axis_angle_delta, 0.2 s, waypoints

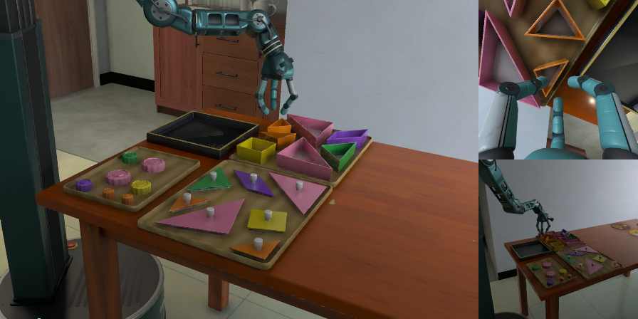R 596 14 86, 0 0 -100, -84 53 0, 39, tips 0 -28 153, 24 14 153, -24 14 153. Base. Camera 388 -1366 530, 7 91 -40, 100 -6 4

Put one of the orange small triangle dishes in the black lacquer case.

position: 0.2 0.0 -0.1; rotation: 0.15 0.98 0.16 0.1; gripper: 3.9; index: 0.0 0.0 0.0; middle: 0.0 0.0 0.0
base: 0.0 0.0 0.0
